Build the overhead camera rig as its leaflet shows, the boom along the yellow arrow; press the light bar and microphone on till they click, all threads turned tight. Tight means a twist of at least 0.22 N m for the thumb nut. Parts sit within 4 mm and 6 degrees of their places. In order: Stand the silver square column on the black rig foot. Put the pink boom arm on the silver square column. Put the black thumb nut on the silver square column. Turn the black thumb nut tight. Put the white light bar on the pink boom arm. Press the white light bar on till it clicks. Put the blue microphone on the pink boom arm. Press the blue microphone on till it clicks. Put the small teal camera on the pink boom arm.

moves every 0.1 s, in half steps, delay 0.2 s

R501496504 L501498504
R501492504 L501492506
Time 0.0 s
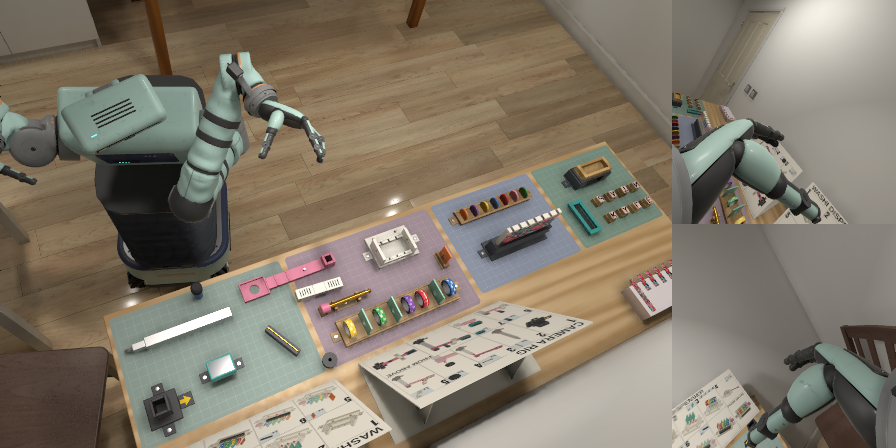C559 R377711372581522446445498417081t513490603i518589604m503590605e288720441 L504675383507512401400503493080t513510603i518411604m503411605e455730390

R499480506498500500500e502480508 L502480508498500500500e501492504
R500468510e501460516 L500468512e502482508
R500456512e503442522 L499458515e502474510
R500450510498500500500e505434523 L500452510498500500500e502470512
R499444504e507428525 L503444505e501464514
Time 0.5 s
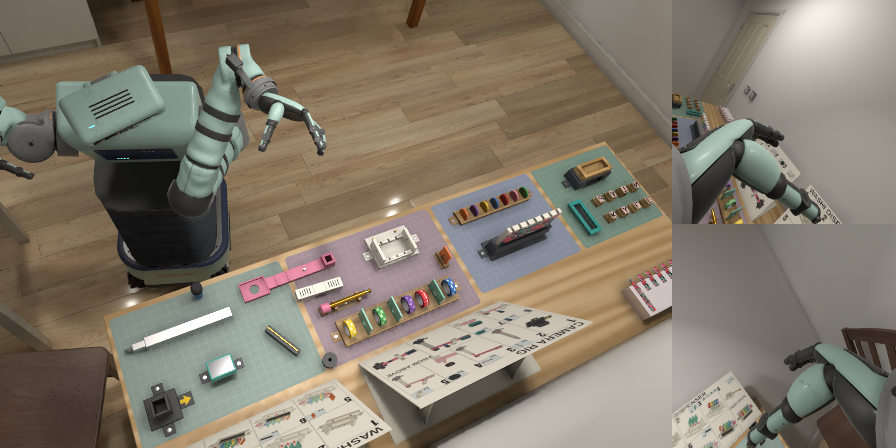C559 R377704373581521446445497417081t513490603i518589604m503590605e289712444 L504668385507511401400503493080t513510603i518411604m503411605e455724393

R500444502e509428525 L502446502e501464516
R500452502e509432523 L502454500e503470514
R500460502e508436519 L502460500e502476512
R500460502e508436517 L500460502e502474512
R500458502e510436516 L501458504e502474512
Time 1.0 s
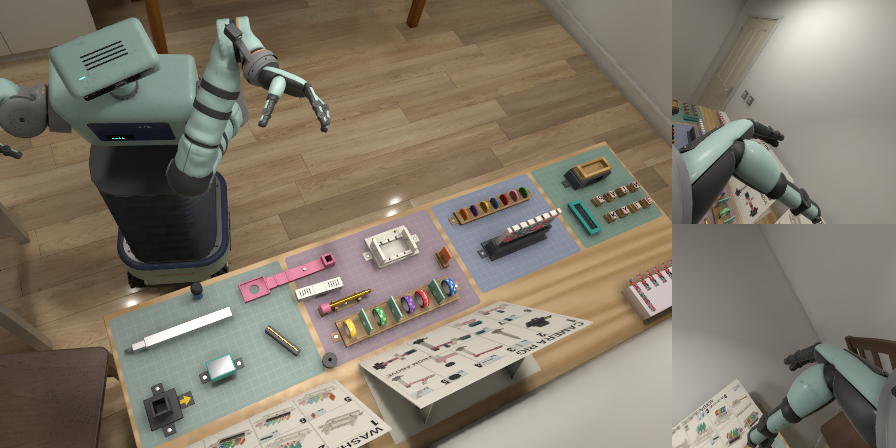C559 R377690374581521446445497417081t513490603i518589604m503590605e291694451 L504654386507511401400503493080t513510603i518411604m503411605e455714397

R500460502e510436516 L503460504e502474512
R500458502e509438514 L502460502e502474512
R500458502e509438512 L502458500e503474514
R500458502e511438512 L502460500e503474514
R500458502e511438512 L502462500e503474514
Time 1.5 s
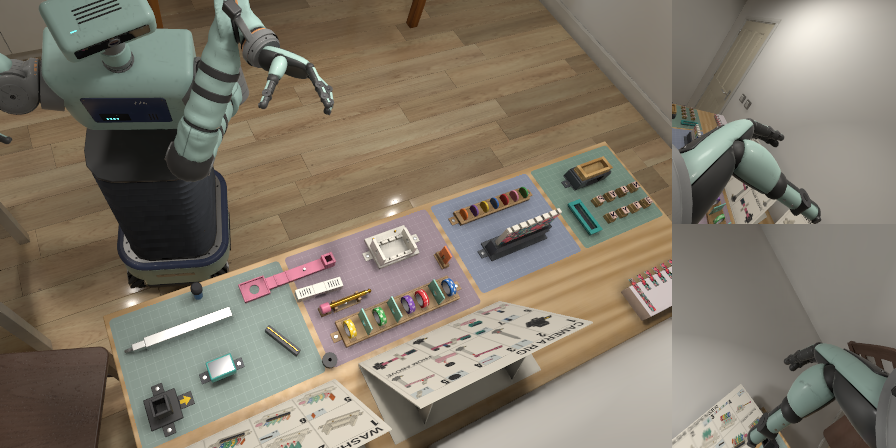C559 R377680374581521446445497417081t513490603i518589604m503590605e293677456 L504643385507511401400503493080t513510603i518411604m503411605e455705401

R500460500e512440510 L502460500e503472514
R500458500e512442508 L502458500502500500500e503470514
R500460500e509444506 L502462500e503472514
R502460500502500500500e511444504 L502462500e505472513
R502462500e511446502 L502462498e505474513
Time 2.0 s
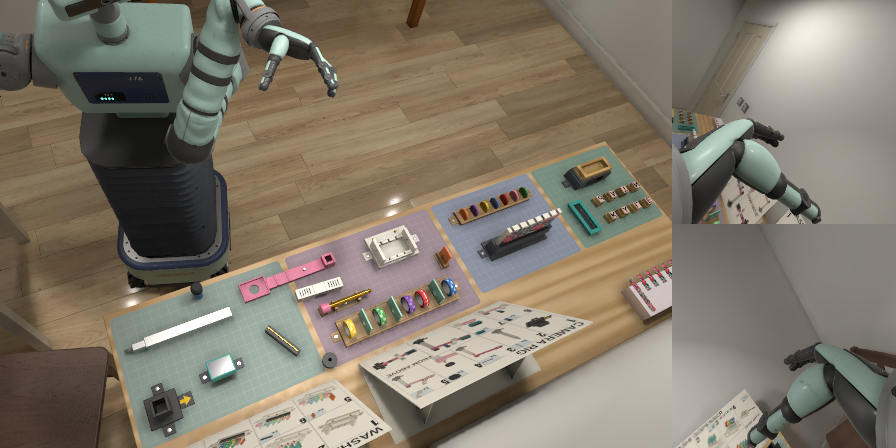C559 R377669373581521446445497417081t513490603i518589604m503590605e295661459 L504633385507512401400503493080t513510603i518411604m503411605e456696405

R502470500e508448500 L502470498e502480512
R500482498e505460497 L502482498e502490508
Re503482493 L502494498502500500500
R502498500
hold
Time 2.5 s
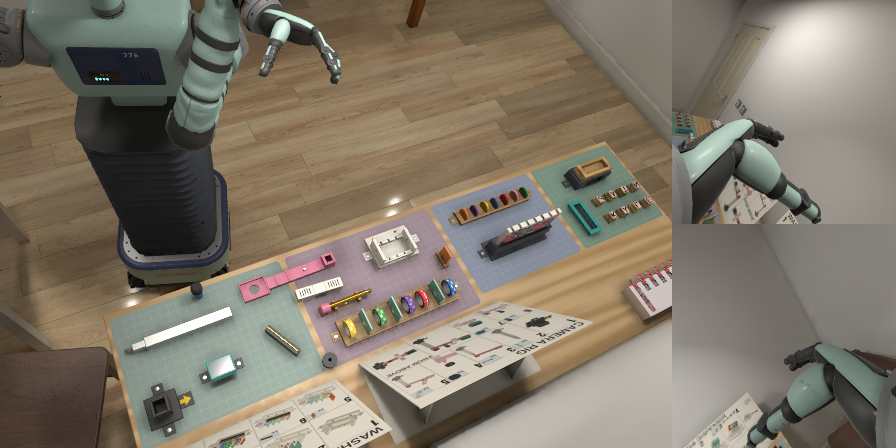C559 R377663372581521446445498417081t513490603i518589604m503590605e296650459 L504627384507512401400503493080t513510603i518411604m503411605e457692408

R500494502 L503494504
R499492506500500500500
hold
B502504500
B506512500
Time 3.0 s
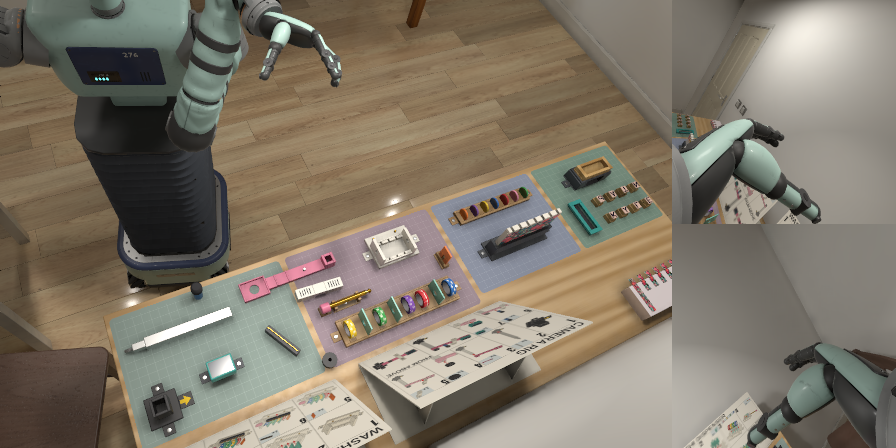C559 R377663372581522446445498417081t513490603i518589604m503590605e296650459 L505627383507513401400503493080t513510603i518411604m503411605e457691408

B510522500
R516498497 B514531500
B518539500
B522546500
B525551500
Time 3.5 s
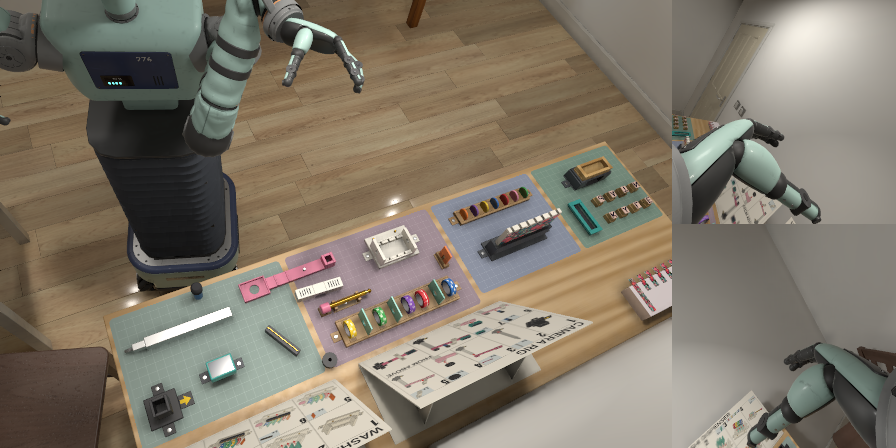C559 R391663367581522446445498417081t513490603i518589604m503590605e312649454 L519627379507513401400503493080t513510603i518411604m503411605e471692403

B527555500
L498496502 B528558500
B528560500
B528560500
B528558500
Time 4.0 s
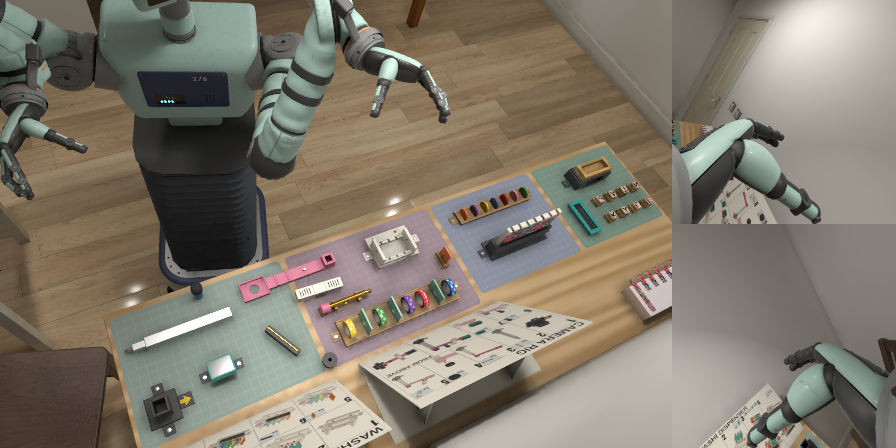C559 R423663357581522446445498417081t513490603i518589604m503590605e343650444 L551627368507513401400504493080t513510603i518411604m503411605e503691393

B526556501
B524551501
B521544500
B518537500
B514529500
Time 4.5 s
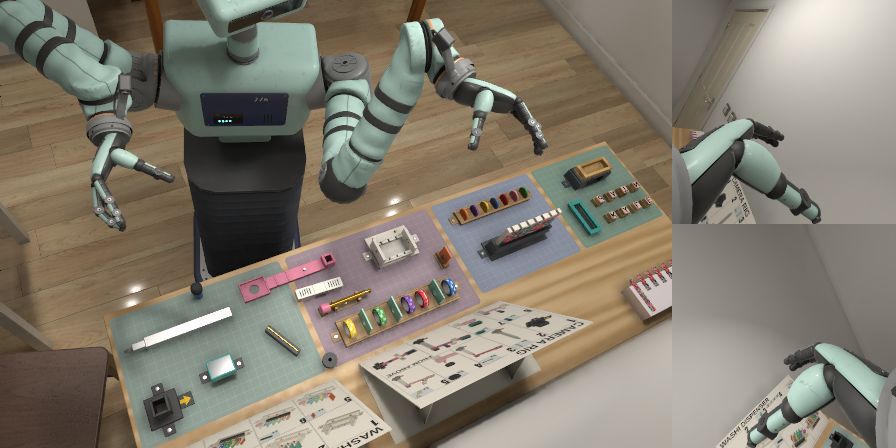C559 R456663347581522446445498417081t513490603i518589604m503590605e374650434 L583628358507513401400503493080t513510603i518411604m503411605e534691383

B509520500
B505510500
hold
hold
hold
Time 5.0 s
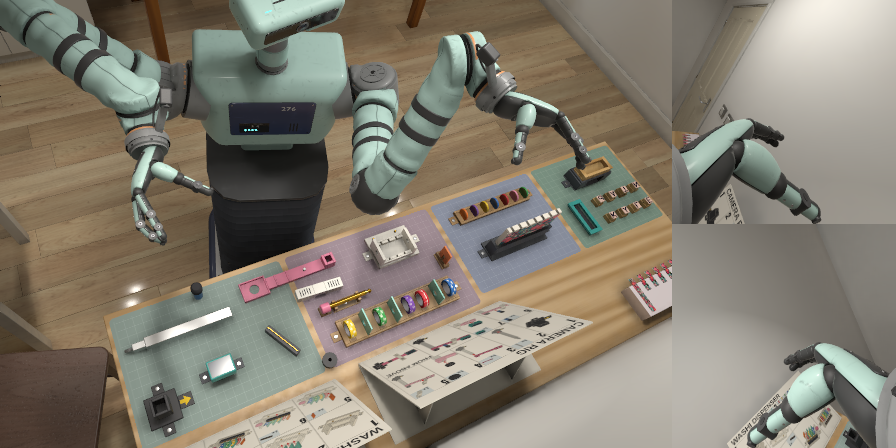C559 R465663344581522446445498416081t513490603i518589604m503590605e383650431 L593627355507512401400503493080t513510603i518411604m503411605e544691380

hold
hold
hold
hold
R499496504
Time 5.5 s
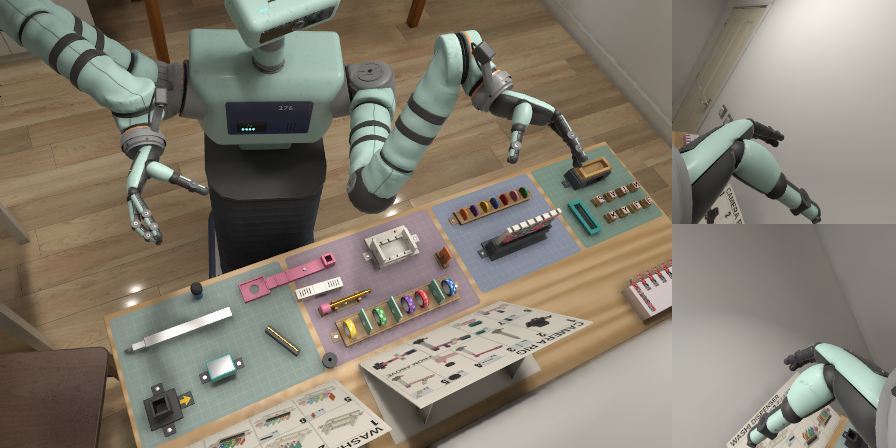C559 R465663344581522446445498416081t513490603i518589604m503590605e384650431 L592627355507513401400503493080t513510603i518411604m503411605e544691380

hold
hold
hold
R500502502504498497500
R499510504509496494500
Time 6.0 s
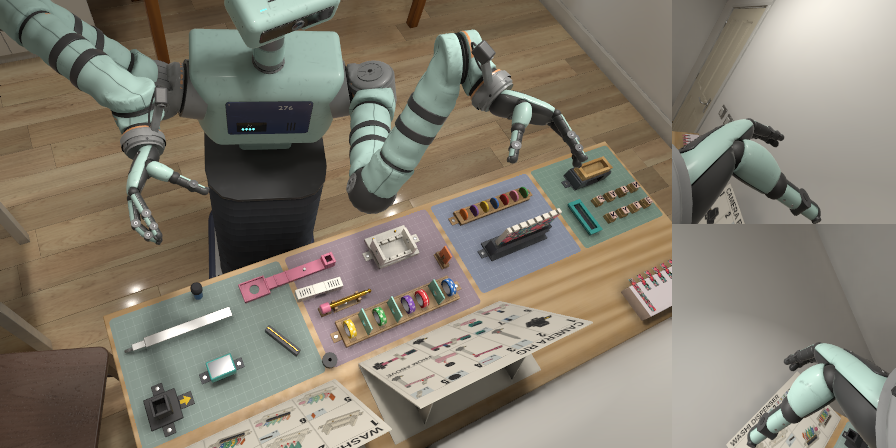C559 R464663344581522446445498416081t513490603i518589604m503590605e383650431 L591627355507513401400503493080t513510603i518411604m503411605e544691380

R497518505516494488500
R497524507521492483500
R498528511526488478500e482518493
R501530514531486473500
R504530518535482464500
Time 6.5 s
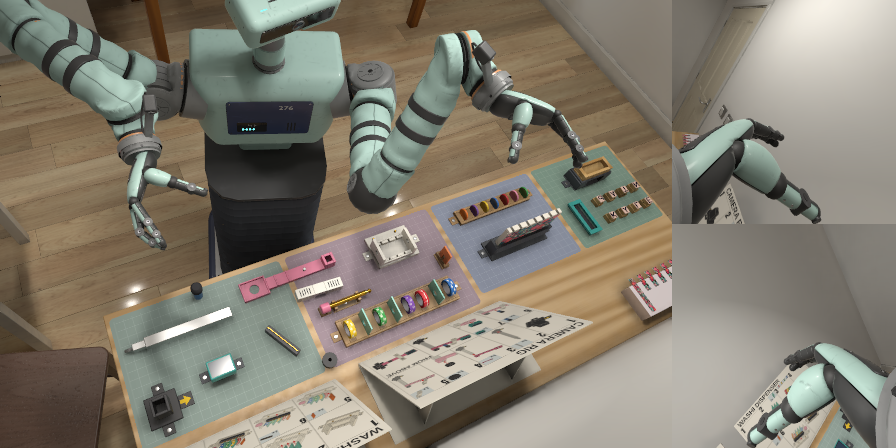C559 R464669345588518455452519414081t513490603i518589604m503590605e379654430 L591627355507513401400503493080t513510603i518411604m503411605e544691380

R506526521538480455500e469542488
R507518523540478449500e469542490
R505506523541478440500e467550487
R498492521539480431500e465558487
R488482513539482420500e467566487
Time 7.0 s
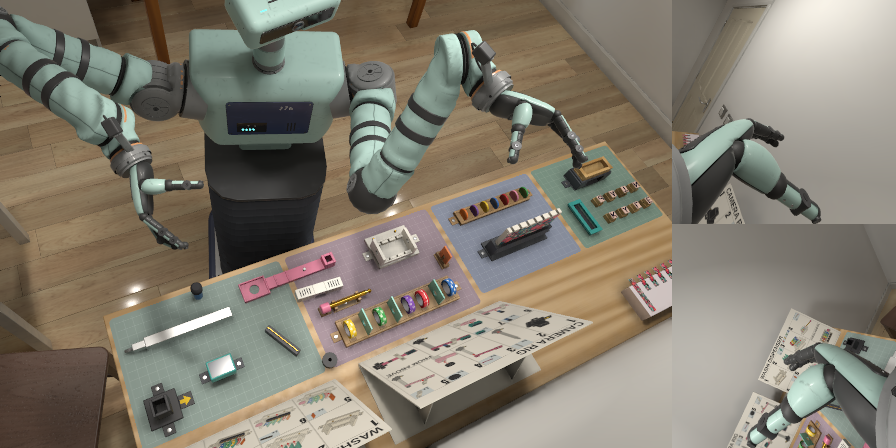C559 R465674351596488475488564424081t513490603i518589604m503590605e370666427 L591627355507513401400503493080t513510603i518411604m503411605e544691380

R476472501537488415500e469572486
R456470487538498408500e470578486
R437478472542506406500e473586487
R420496458544514405500e479590486
R405524444548522408500e483594489
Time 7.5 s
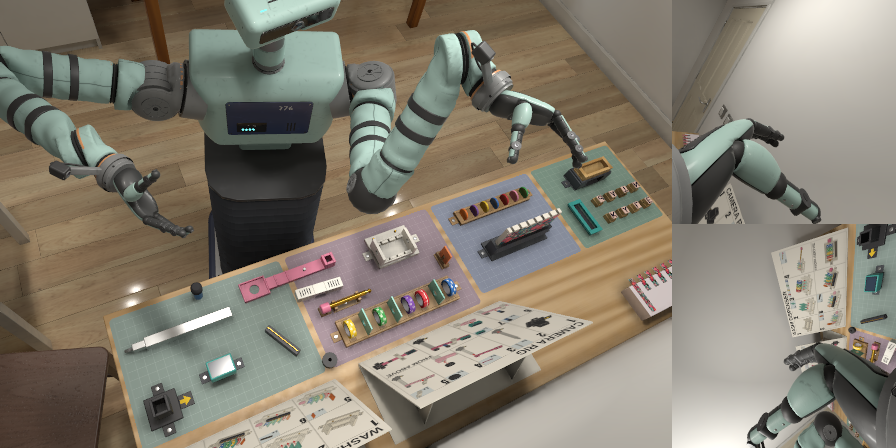C559 R454666347561429465552569450081t513490603i518589604m503590605e361686423 L591627355507513401400503493080t513510603i518411604m503411605e544691380

R399556437555530413500e490594490
R403594436565534419500e494594493
R419630445573536430500e502594491
R438662460581534438500e510594490
R461682478588528443500e516590490
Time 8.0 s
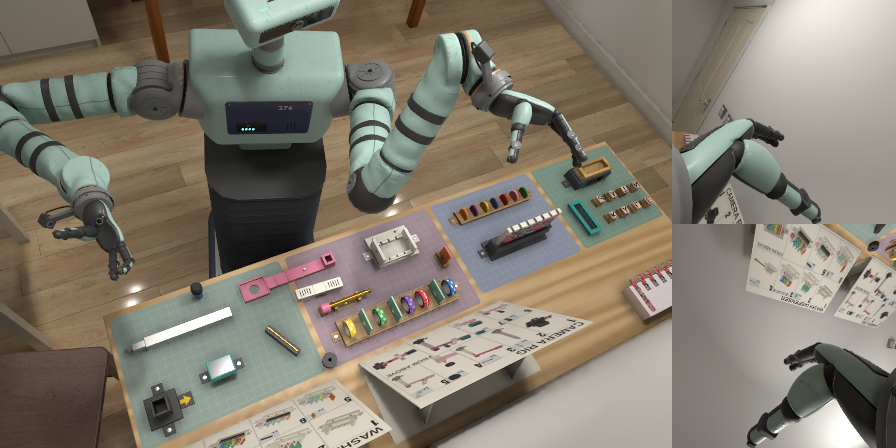C559 R426688329486443419583537459081t513490603i518589604m503590605e359712421 L591627355507513401400503493080t513510603i518411604m503411605e544691380

R481688498592524442500e523586491
R500682512594522433500e530582488
R519668521594524421500e537580482
R533650522595532407500e544578476
R544620517593540399500e549570471
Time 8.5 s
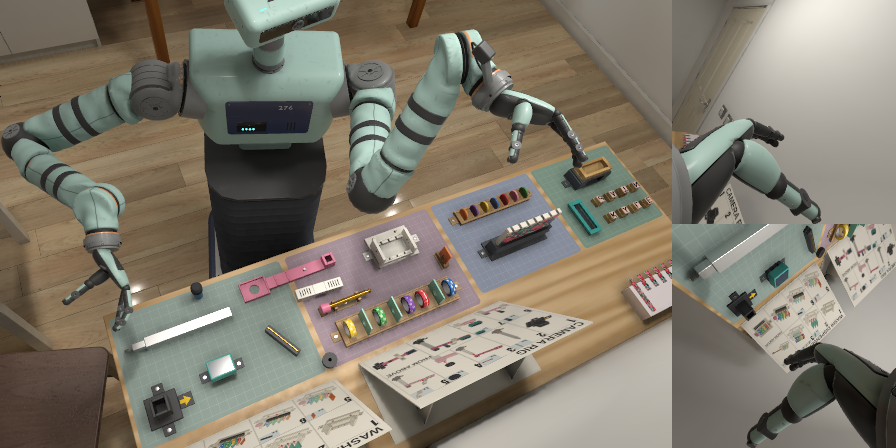C559 R420741328459540418591514462081t513490603i518589604m503590605e366737419 L591627355507513401400503493080t513510603i518411604m503411605e544691380

R552588514586546402500e551560471
R553560511576546413500e548548474
R551536510566542427500e544538476
R549522508561536438500e540532477
R544514505553530448500e535526480
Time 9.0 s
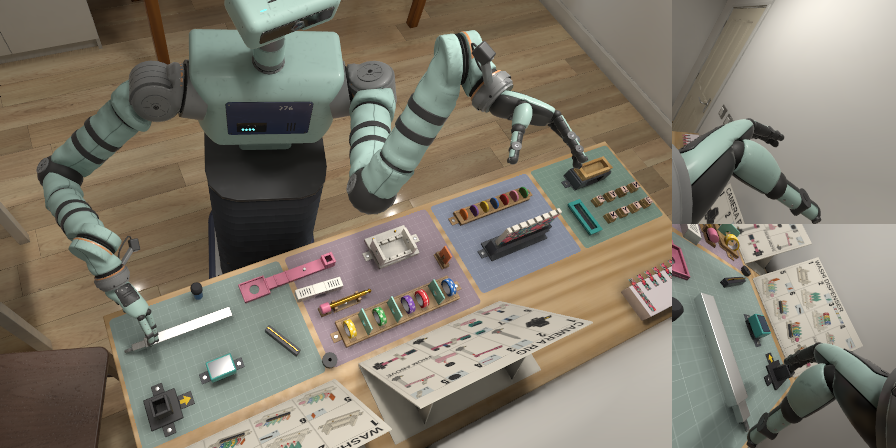C559 R435767333506599486565485425081t513490603i518589604m503590605e379753413 L591627355507513401400503493080t513510603i518411604m503411605e544691380

R540506504544526458500e529520484
R531502504536520466500e526516486
R523500503526514476500e520512490
R515498503516508487500e513508493
R507496503507504494500
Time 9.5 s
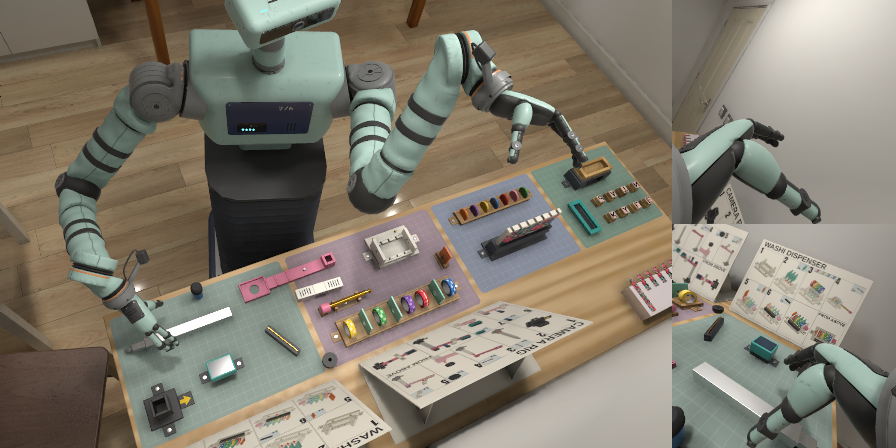C559 R446770335543588518542498409081t513490603i518589604m503590605e386758409 L591627355507513401400503493080t513510603i518411604m503411605e544691380

hold
hold
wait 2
R503496504
R503494504
hold
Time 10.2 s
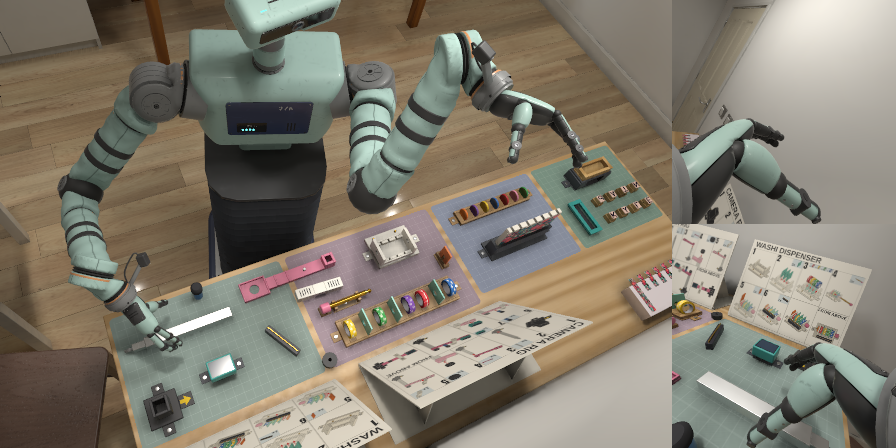C559 R447769335545587521541500409081t513490603i518589604m503590605e387758408 L591627355507513401400503493080t513510603i518411604m503411605e544691380

hold
hold
R503502504t500505501i500495501m500494500
R503506505t500511501i500489501m500489500
R505508505t500511501i500488501m500488500
R505508503t500512500i500489500m500488500
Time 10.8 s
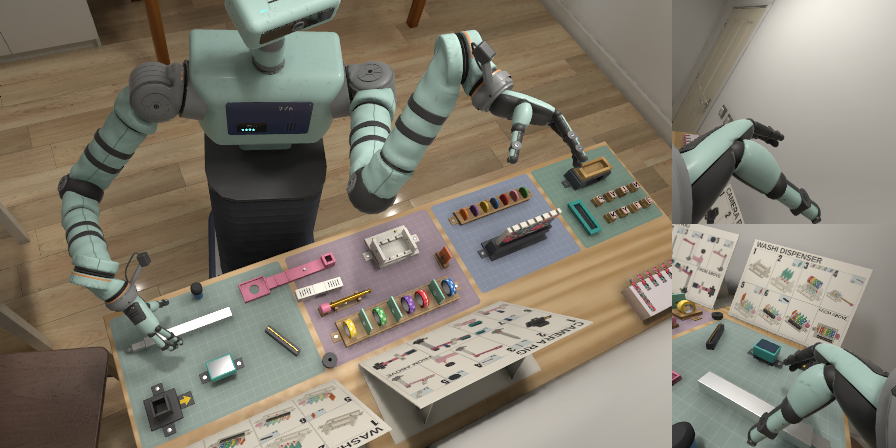C559 R447770335545587520541500409077t513494604i518583605m503584605e387759409 L591627355507513401400503493080t513510603i518411604m503411605e544691380

R503508504t500511500i500489500m500488500
R503508504t500512500i500489500m500488500
R505508503500498500500t500505500i500498500m500498500
R505506503t501516498i500491499m500495499
R505506503t500502500i500498500m500498500
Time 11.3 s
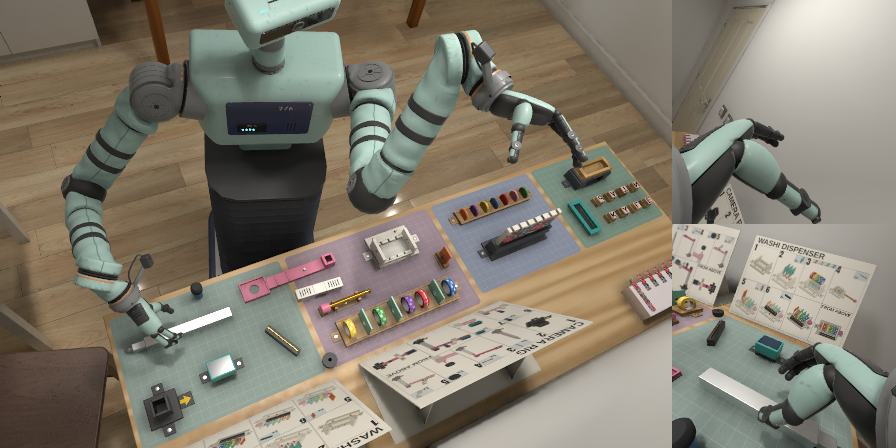C559 R448773336545587521541500409044t513511605i518567606m504568605e388760410 L591627355507513401400503493080t513510603i518411604m503411605e544691380

R503508505t500508499i500492499m500495499
R503508505t499496500i500501500m500499500
R505510503i500502500
R507518503
R507526505
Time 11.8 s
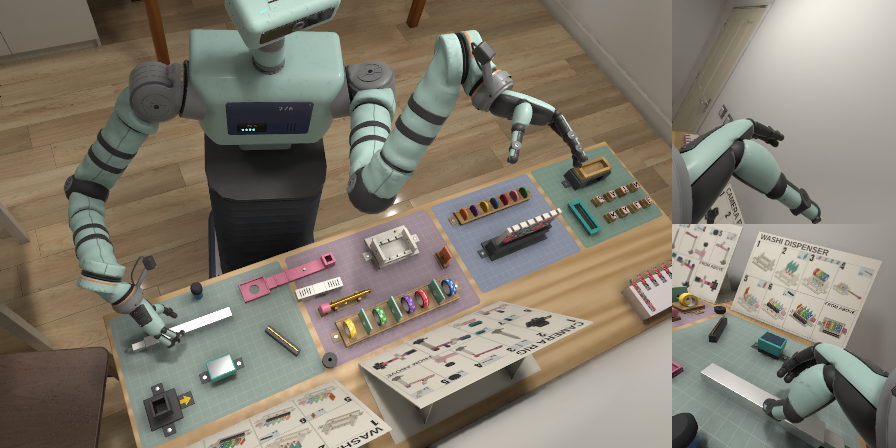C559 R449777336545587521542500409036t513516604i518564605m504565605e389762411 L591627355507513401400503493080t513510603i518411604m503411605e544691380

R508534507
R508534507e521522514
R507528505e520518510
R507522505
hold
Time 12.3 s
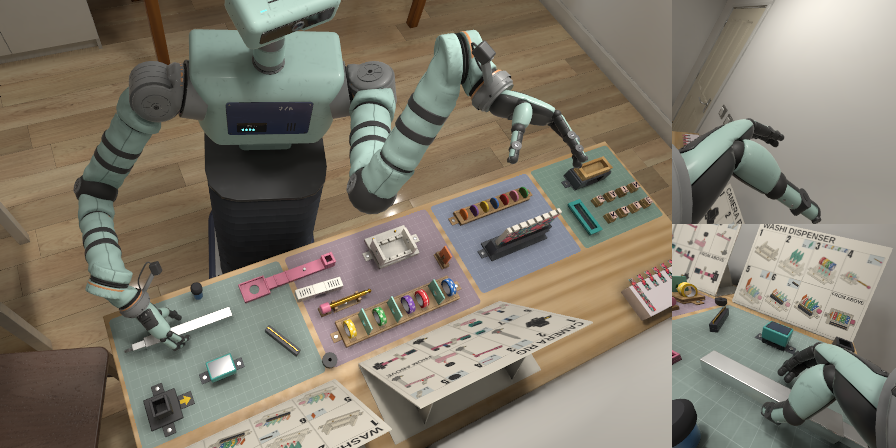C559 R451785337545587521542500409039t512514604i518565605m504565605e393766414 L591627355507513401400503493080t513510603i518411604m503411605e544691380

R500500502
R500498502
hold
Rt500502500i500497500m500498500
Rt500505500i500495500m500496500
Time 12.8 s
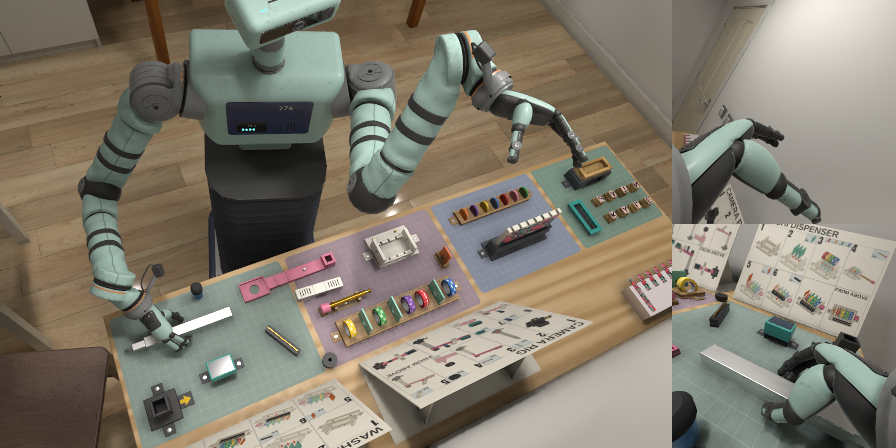C559 R451787337545587521542500409039t512514604i518565605m504565605e394767415 L591627355507513401400503493080t513510603i518411604m503411605e544691380

hold
Ri500495500m500496500
Rt500503500i500495500m500496500
Rt500503500i500495500m500496500
Rt500503500i500495500m500496500
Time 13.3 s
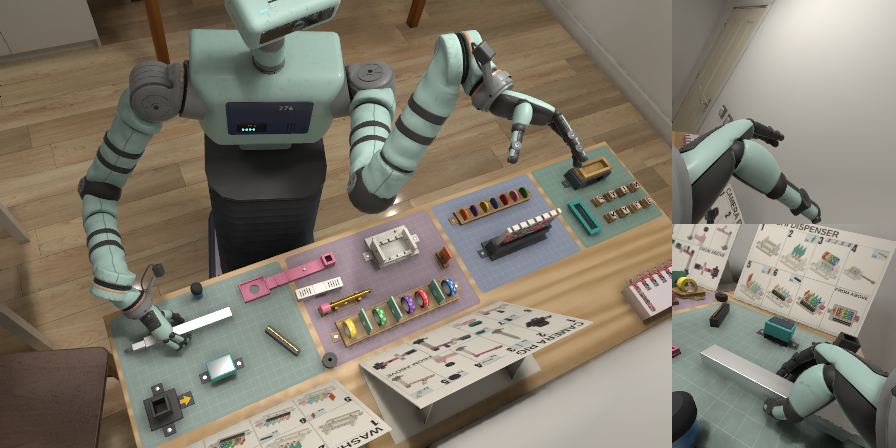C559 R451787337545587521542500409028t513519604i518558605m504560605e394767415 L591627355507513401400503493080t513510603i518411604m503411605e544691380

Rt500503500i500499500m500496500
Rt500503501i500501500m500496501
Rt500498501m500498501
Rt500504499i500495499m500499499
Rt501509497i500492498m500498498
Rt501513496i500490497m500497498
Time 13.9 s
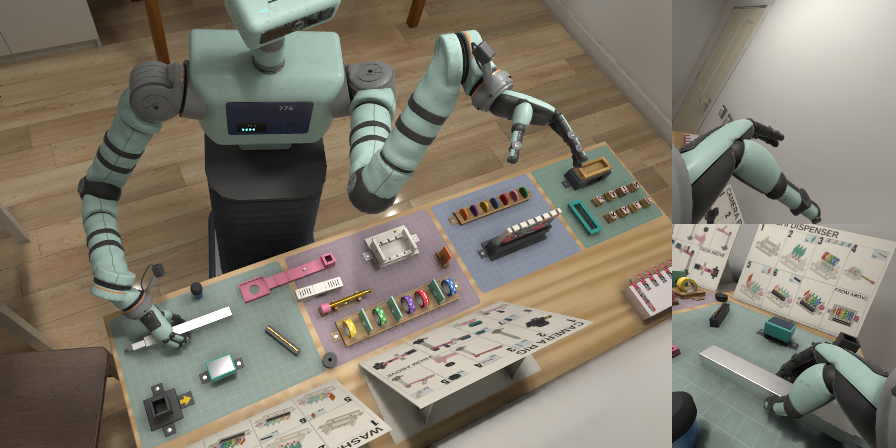C559 R451787337545587521542500409023t513521605i518556605m504555606e394767415 L591627355507513401400503493080t513510603i518411604m503411605e544691380

Rm500496499
Rt501512497i499491498m500495499
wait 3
R500492502
R500476502
R500456502
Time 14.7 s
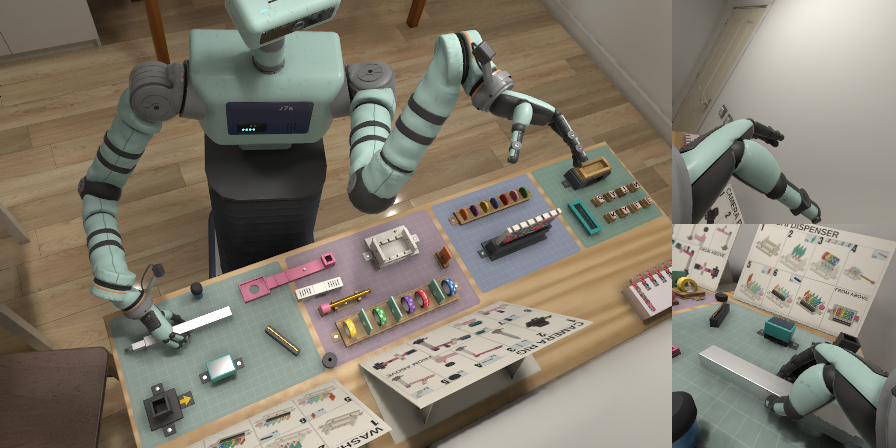C559 R451787337545587521542500409020t513522604i517554605m503554605e393767415 L591627355507513401400503493080t513510603i518411604m503411605e544691380

R502436500498500502500
R501418494495500507500
R501414484491500516500e485458450
R501420475487500527500e494452440
R502440471486500531500
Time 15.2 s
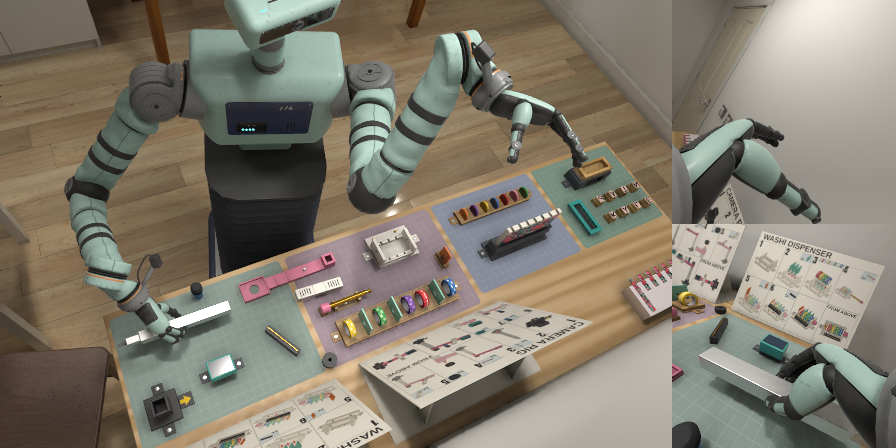C559 R451770335539590518542500409020t513522604i517554605m503554605e389759407 L591627355507512401400503493080t513510603i518411604m503411605e544691380

R504460471486500531500
R504470469484500532500
R502472469485500534500
R502472471485500534500
R502472471485500534500
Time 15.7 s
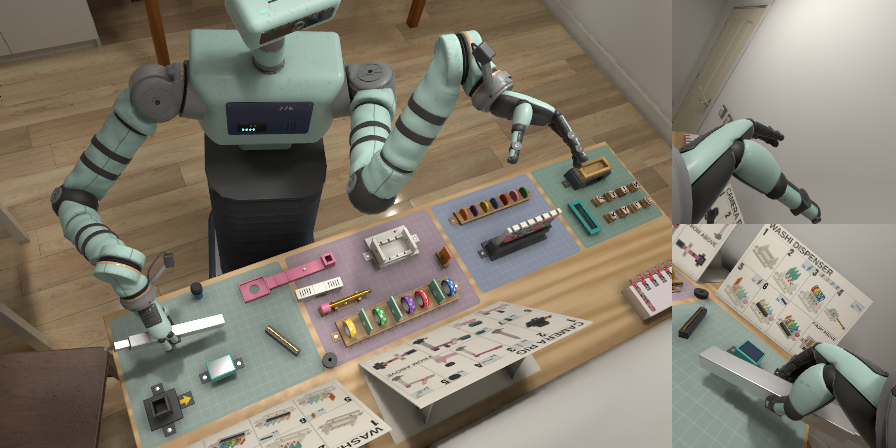C559 R450760325510599505541500409020t513522604i517554605m503554605e390748393 L591627355507513401400503493080t513510603i518411604m503411605e544691380

R504472471483500534500
R504474471482500532500e532484467
R502474471484500532500
R502474471485500534500
R504476471485500534500
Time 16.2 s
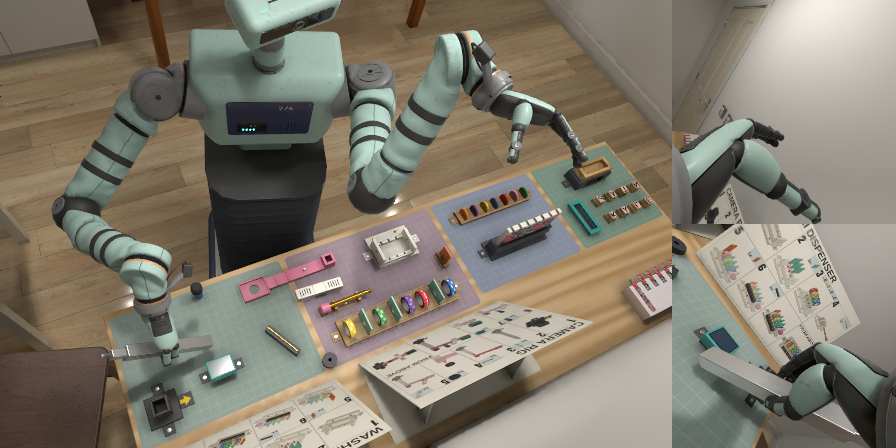C559 R449754316478597490541500409020t513522604i517554605m503554605e396741383 L591627355507513401400503493080t513510603i518411604m503411605e544691380

R504476469485500534500
R502474469485498534500
R502476471484498532500
R502476471482500532500t500512497i500490497m500497499
R502476471483500534500
